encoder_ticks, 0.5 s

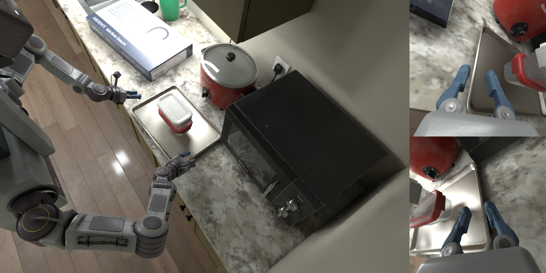R joints 84 43 54 102 -8 39 124, 507 -150 979, 82 26 -51, 9 -94 -34, 23. L joints 89 60 44 111 -17 39 118, 470 262 977, 85 -11 -52, 8 -94 34, 26. Torso joints 758. Base. Camera 277 -532 1946, 30 39 -87, 83 -56 4
3008,2537,2668,3208,1960,2489,3455,23,3063,2732,2543,3307,1852,2493,3396,26,758,0,0,2048

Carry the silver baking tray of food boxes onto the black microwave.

2928,2434,2671,3037,1925,2444,3476,23,2974,2611,2560,3146,1823,2468,3456,26,758,0,0,2048
